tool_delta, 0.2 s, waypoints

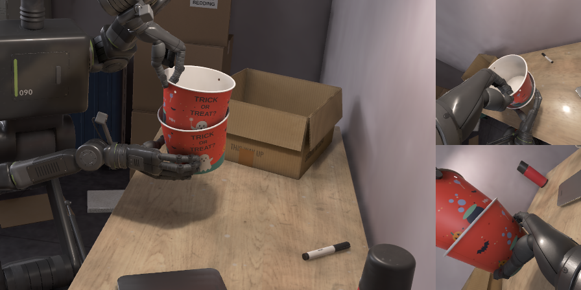R -35 556 1300, 85 -14 50, 51 5 -86, 96, tips 13 -22 117, 21 120 115, 4 118 117, -13 115 117, -28 113 96. L -78 384 1252, 6 100 -3, -87 4 -50, 0, tips 15 -41 123, 21 -51 125, 6 -51 125, -10 -43 56, -22 -41 51. Camera 1556, 3 39 92, 100 -9 0

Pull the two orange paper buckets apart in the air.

R508500500500500500500t502501500i500501499m500501499r500500500l500500500 L500500500499500500500t504469484i498518491m499515491r500500500l500500500
